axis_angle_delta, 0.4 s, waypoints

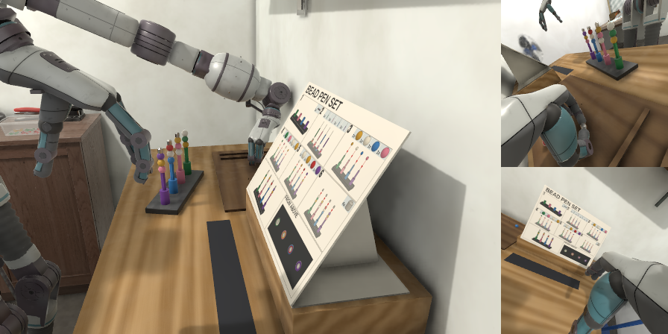R 489 -350 288, 0 0 -100, 100 0 0, 119, tips 21 -14 152, 30 130 154, 6 130 155. L 719 368 13, -11 -2 -99, 24 97 -4, 2, tips 25 -40 133, 27 -71 136, 9 -55 84. Base. Camera 720 -845 482, -1 93 -37, 100 1 -1

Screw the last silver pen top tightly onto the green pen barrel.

right position: -0.1 0.1 0.1; rotation: -0.92 -0.39 -0.02 0.1; thumb: 0.0 0.0 0.0; index: 0.0 0.0 0.0
left position: -2.7 -0.2 0.0; rotation: -0.84 -0.54 0.05 0.4; gripper: 0.1; thumb: 0.1 -0.2 -0.1; index: 0.0 0.2 -0.1; middle: 0.0 0.0 0.0
base: 0.0 0.0 0.0
